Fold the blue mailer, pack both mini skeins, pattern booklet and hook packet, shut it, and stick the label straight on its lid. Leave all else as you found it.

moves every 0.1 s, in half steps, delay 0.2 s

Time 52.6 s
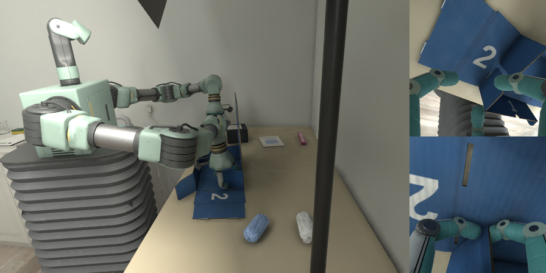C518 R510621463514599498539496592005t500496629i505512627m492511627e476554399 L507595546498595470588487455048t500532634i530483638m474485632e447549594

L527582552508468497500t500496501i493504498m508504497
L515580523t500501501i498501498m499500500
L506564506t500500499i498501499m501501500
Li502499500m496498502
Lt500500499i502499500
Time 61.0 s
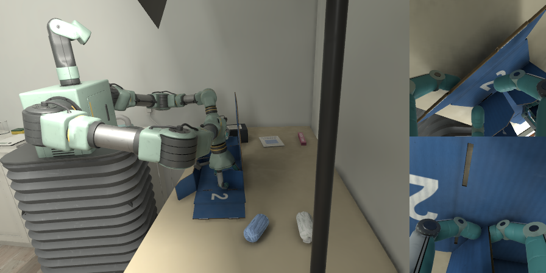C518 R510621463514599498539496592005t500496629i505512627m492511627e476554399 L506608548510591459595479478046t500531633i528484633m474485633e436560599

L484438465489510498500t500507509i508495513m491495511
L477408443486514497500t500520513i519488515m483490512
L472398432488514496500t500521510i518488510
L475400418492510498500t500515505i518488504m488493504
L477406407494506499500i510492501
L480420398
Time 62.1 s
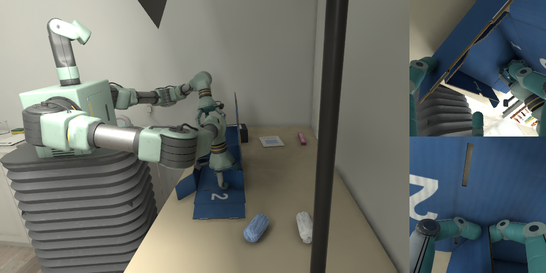C518 R510621463514599498539496592005t500496629i505512627m492511627e476554399 L499582522508587451593475472107t500555647i565464647m452473647e445554594

L513544396505458504500i457523510
L523550415507442503500i448530510
Rt500510495 L530548454509428506500i462524500
Rt500510496 L529530486513424508500i475516497
L528526503515422512500i485510497
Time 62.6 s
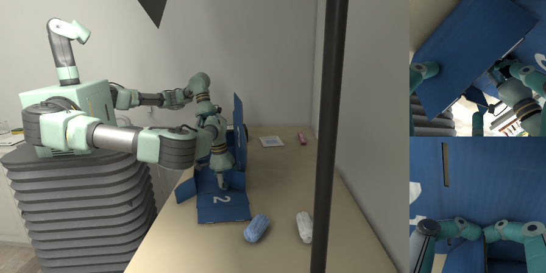C518 R510622462513599499539496592003t500496627i504510627m491510626e476554398 L500585502514590459597479488097t500556647i550469646m452473646e457558581

L528520510516422513500i496503500
L527518516514422514500i504499502
L525516519514422517500i510496503e526476471
L522514526512422518500i514494503e523464477
L520512530510422519500i516492503e521460481
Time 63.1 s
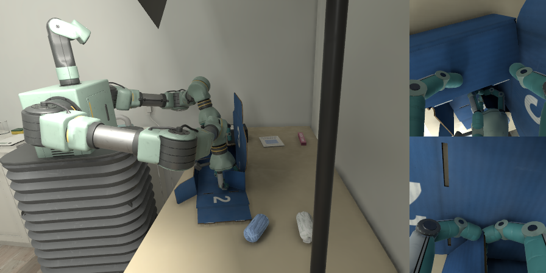C518 R510622462513599499539496592003t500496627i504510627m491509626e476554398 L505591502524595479592485536079t500556647i527484643m452473646e463557574

L515512533506422520500i517491502e516468485
L512512536504422521500i516491501e510470493
L507512539500424522500i515492501
L505512540497424524500i513493500
L500514540490426525500i511494500
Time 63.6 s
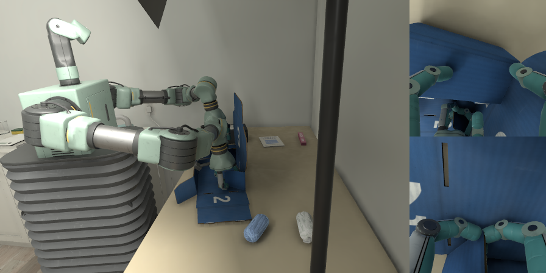C518 R510622462513599499539496592003t500496627i504510627m491509626e476554398 L509593507517598496563492578090t500556647i542476646m452473646e467550570

L498516540483430525500
L494520535469444525500
L495524525457460522500
L494532506467478512500i502497500
L496538491493490504500i496501500
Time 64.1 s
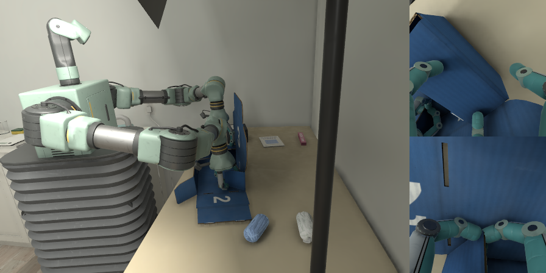C518 R510622462513599499539496592003t500496627i504510627m491509626e476554398 L509595515502600494519505598098t500556647i553471647m452473646e466552572

L496542483523496499500i493503500
L499538484539500498500
L500526493536500496500i494504500
L502514499i494504500
hold
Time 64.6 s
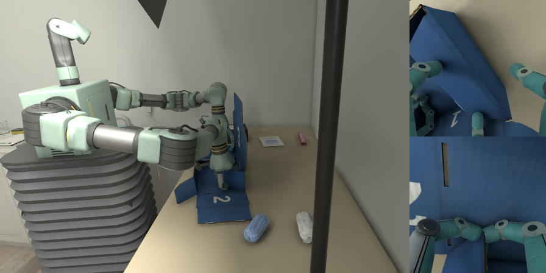C518 R510622462513599499539496592003t500496627i504510627m491509626e476554398 L508602514498599490509510599098t500556647i552470646m452472646e464558572

Li495504501
Li494504501
hold
L502512506501500497500i494505501
L500532514502500492500e487514516
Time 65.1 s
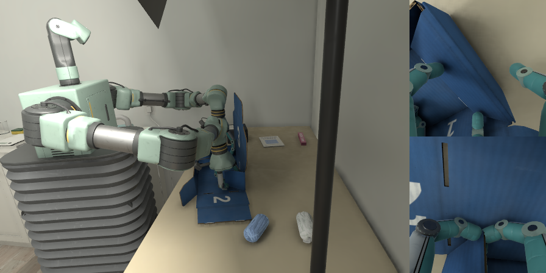C518 R510622462513599499539496592003t500496627i504510627m491509626e476554398 L508603514499600500508501600097t500556647i550471646m452472646e466556569

L500552526i494505500e481516525
R491528501 L502566539e475520531
L503560548499500498500
R490528499 L504544550i498505500
R492528498 L503526551500500500500i499507501
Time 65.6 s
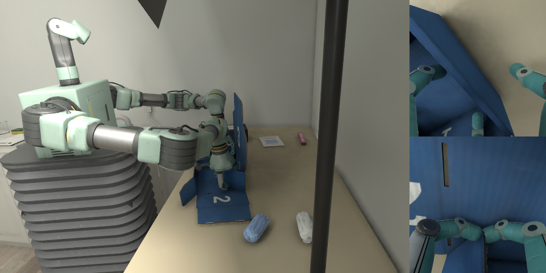C518 R510622462513599499539496592003t500496627i504510627m491510626e476554398 L508609516502600500508500600094t500556647i545472646m452472646e464558571

R492528496 L503518551i500513502
L502516549i501517502m501505501
Li501522502m503507501
Li501524502m503509501
Li501526502m503511501
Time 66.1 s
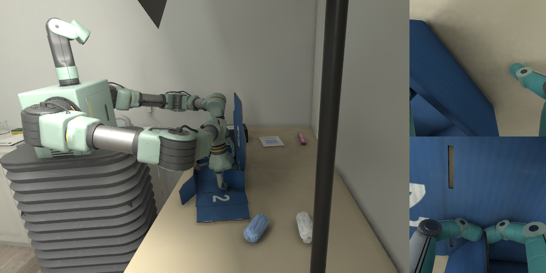C518 R509622462512599500539495592003t500498627i505512627m491511626e476555398 L509613522502600498508502600102t500556647i545458645m451464646e461559576

Li502527502m503512502
Li502529501m504513501
L499514520i502530501m504514501
R500528486 L500512526i502531501m504515501
L500510533i502532500m504515501
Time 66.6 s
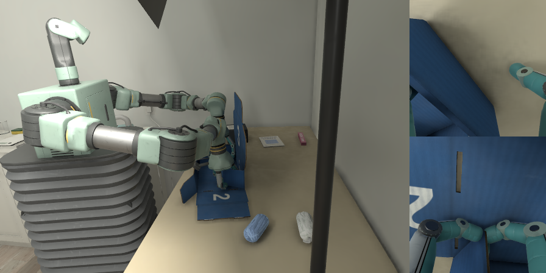C518 R509622463512599500539495592004t500498627i505512627m492512626e476555398 L509613524502600498507502600101t500556647i545460645m452465646e461559577

R501528483 L501508538i502533500m504516501
R499528481 L500506540i502535499m504517500
R501528480496502501500 L500504536i502535499m503517500
Li502535498m503517499
R502526484 L498508516i503534497m502515499
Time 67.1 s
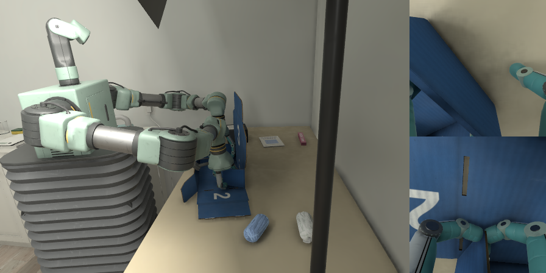C518 R508622463512599501538495592004t500499627i506512626m492513626e476555398 L509612525502600498507502600098t500556647i545463646m452469647e460558577

R501526487 L497512507504502499500i502531497
L497512502i503530496
Li504528496m501508499
Li504525497m502503500
Li505523497m501500500
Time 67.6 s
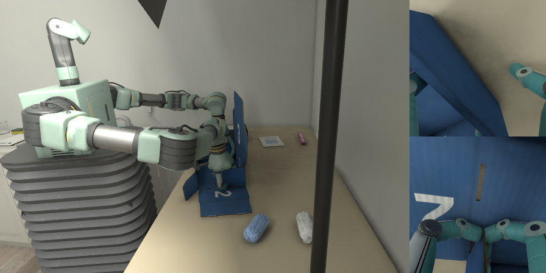C518 R508622462512599499538496592004t500498627i506511626m493514626e476554398 L509613526502600498506502600090t500556647i546475646m452481647e460558577

Li505522498m501498500
Li505521498m500497500
L492504513504504492500i506520498m500497500
L478494510506504479500i506519498m499494500
L464484507506502465500m499493500
R501528487 L454474507507502457500i508518498
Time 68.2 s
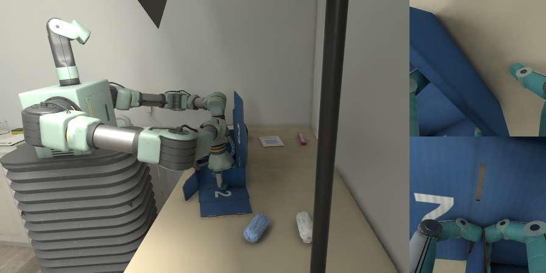C518 R508622462512599499538496592004t500498627i506511626m493513626e476554398 L509612525503600499505501600090t500556647i546477646m453479646e460558577

L454466507507500452500i510516498e458488552
L466456506507498452500i511515498e468476543
L476452507506494455500i510514498e477468534
L486452507507490460500i509514498e488464522
L489462509506482470500i507514498e499458513
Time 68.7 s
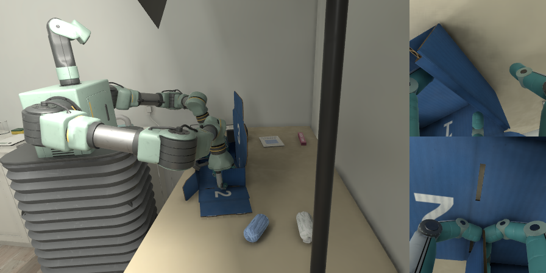C518 R508622462512599499538496592004t500498627i506511626m493513626e476554398 L503607526532595503502496600094t500556647i549478647m452473646e454558585

L492474513505474482500i504513498e510452501
L493490512503474493500i500511498e514456496
L495504511i497510498
L497514507503496501500i495509499
L499520506i494508499
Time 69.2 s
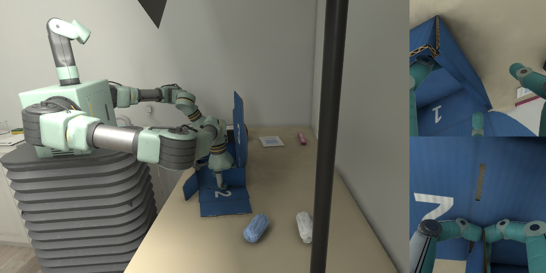C518 R508622462512599499538496592004t500498627i506511626m493513626e476554398 L502601527546588511486495599098t500556647i558480646m452473646e454550587

L500522507503506501500i494507500
L501526509503504501500i494507500e495502503
L501526509503500501500i494507500e498496504
L499528510503496501500i494507500e502492499
L498528508503492501500i494507501e505492497
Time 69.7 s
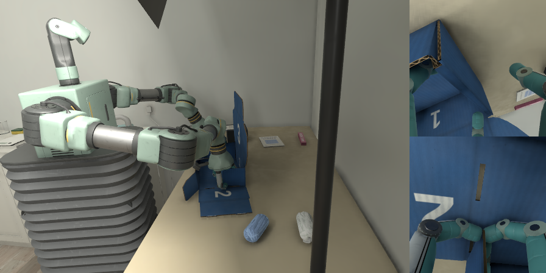C518 R508622462512599499538496592004t500498627i506511626m493513626e476554398 L501604528545588511486495599096t500556647i553476646m452473646e454550588

L499528506504490499500i494507501e511492491
L499524506504490499500i494507501e511492491
Li495507501e509492492
Li496506501
Lm502505501
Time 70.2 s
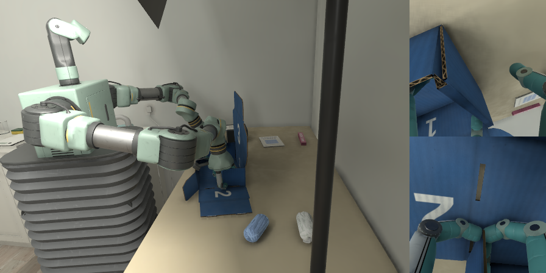C518 R508622462512599499538496592004t500498627i506511626m493513626e476554398 L501608528545588514480495598096t500556647i548473646m451469646e455548586

hold
Lm502506501
L501506504502500503500m503507501
R499530488 L502504496499506510500m503508501
R499530491 L503500486498510518500i498506501m503508501
R497532492 L505498478496516527500m504508501
R497534492 L506494472495518532500i500504500m504507500
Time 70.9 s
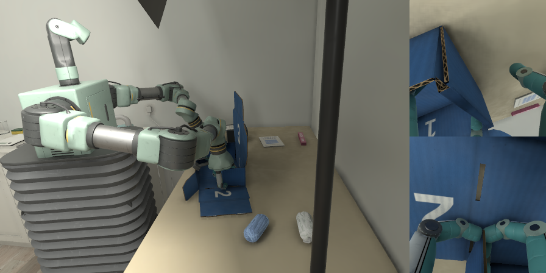C518 R508622462512599499538496592004t500498627i506511626m493513626e476555398 L501608528545589514480495598096t500556647i546473647m450470646e456547586

L505490468492520532500
R497534492 L505488468493518529500i502501500m500498500
L503490476i502500500m498495500
L503494486498506511500i502499499
Li502498499
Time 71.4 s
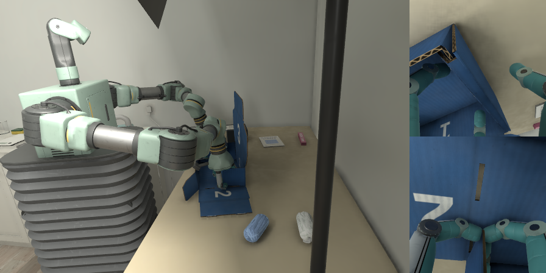C518 R508622463513599500538496592003t500498627i506511626m493513626e476555398 L501608523528596506492496600089t500556647i545477647m454477647e458546583

Li502498499
Li503498500
Li502498500
hold
Li501499500
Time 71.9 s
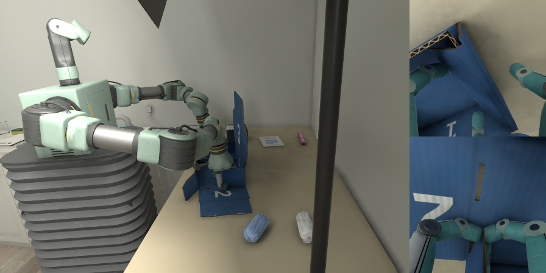C518 R508622463513599500538496592003t500498627i506511626m493513626e476555398 L501607521524597504495497600094t500556647i547474646m452473647e459545582

L502502499
hold
hold
hold
hold
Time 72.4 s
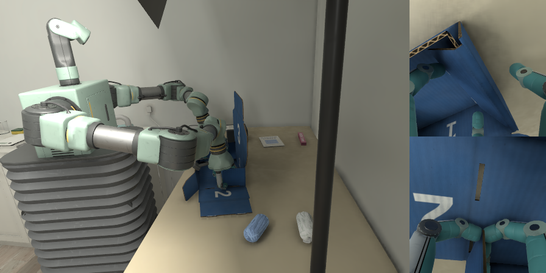C518 R508622463513599500538496592003t500498627i506511626m493513626e476555398 L502607521524597504495497600095t500556647i549472646m452473647e459545582

L503508491497502514500
L504516485496502527500i500501500
L505532489493502536500
R496534491 L504540502494500535500
L502540521495500525500
R497534488 L499528534
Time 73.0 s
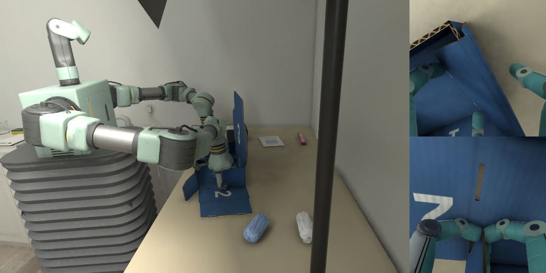C518 R508622463513599500538496592003t500498627i506511626m493513626e476555398 L502611520511599502496498600095t500556647i549472646m452473647e461546580

L498516540499500506500i499500500
L498504540
R496534486 L499500527
L500498514
Lm501504500
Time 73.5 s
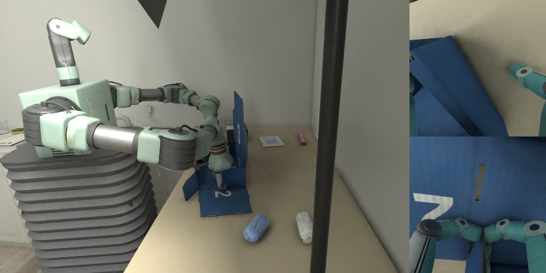C518 R508622463513599500538496592004t500498627i506511626m493513626e476555398 L501615526502600500496500600097t500556647i549472646m451470647e459549581

hold
Li500502500m501506499
Li500503500m501507499
L500492500503500493500
L502480499504506481500m502508500
L502468496505510468500i499503500m502508500
L504460495506514458500i499504500m502508500
L503454493506512455500
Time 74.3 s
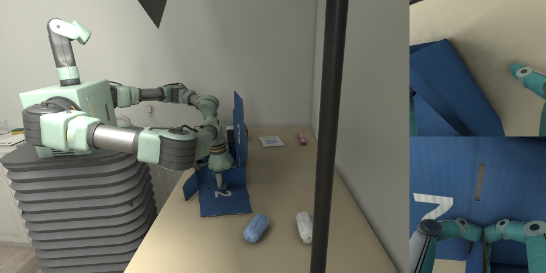C518 R508622463512599500538496592004t500498627i506511626m493513626e476554398 L501615527505600501497499600097t500556647i549471646m451470646e458548583

L504448495505508453500
L502446496506498455500m500498501
L500446500506490458500i498505501m499495501
L495458503504480466500
L493472507503470479500e505486497
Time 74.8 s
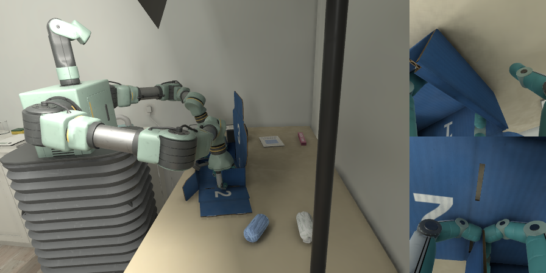C518 R508622463513599500538496592004t500498627i506511626m493513626e476555398 L503606527533594503503496600094t500556647i549471646m453477646e454545588

L493492507502472492500e509492492
L496506505i497505500e509498489
L499516503
L501520502502502499500
L501522502
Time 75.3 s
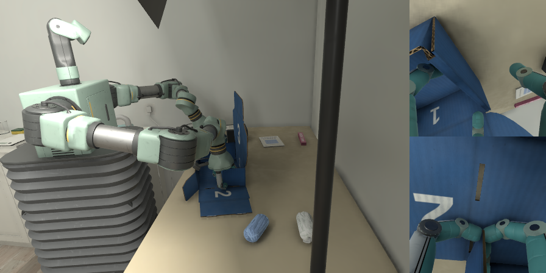C518 R508622463513599500538496592004t500498627i506511626m493513626e476554398 L502601528546588511487495599095t500556647i549472647m452473647e455543588

L499524503502502499500i499504500
L498524501501498502500
L499526503501496502500
L499526503501492502500i501505500
L498528504503490501500i502505500m501501500
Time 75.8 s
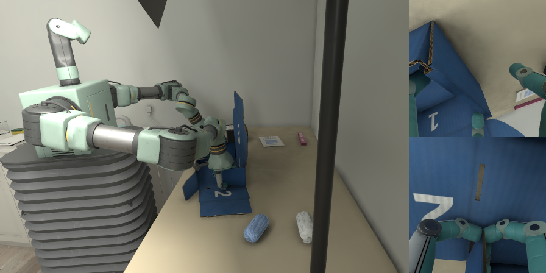C518 R508622463513599500538496592004t500498627i506511626m493513626e476555398 L502605529546588511486495599094t500556647i546472647m452472647e454545588

L497524502503490501500i503505500m501502500
L497520502m502504500
Li503506500m502506500
Lm503507500
L499508506502498503500i503506500m504508500
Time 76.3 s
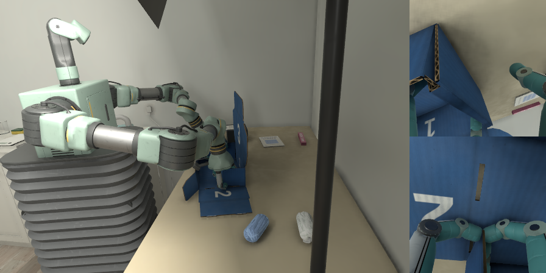C518 R508622463513599500538496592004t500498627i506511626m493513626e476555398 L502608528546588513481495598097t500556647i546471646m450468646e455548587

hold
Li503506500m504509501
L498506504t500497500i501504501m505508501
R497534488 L502502496503500508500t500489500i500502501m511510501
R496534491 L507500488503502512500i500501501m511509501
R497534492 L509500484504504517500t500491499i500501500
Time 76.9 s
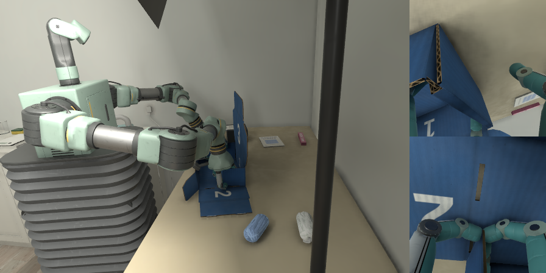C518 R508622463513599500538496592004t500498627i506511626m493513626e476555398 L502609528546588514481495598097t500555647i547472646m450468646e455548586

R497534495 L507502486503504519500t500490493m509508500
L506504487504504521500t500489489m509508496
L505504489504504521500t500489488m509508493
L504506492506504520500t500496495i501500500m509508491
L506506494505504518500t500500499m511508489
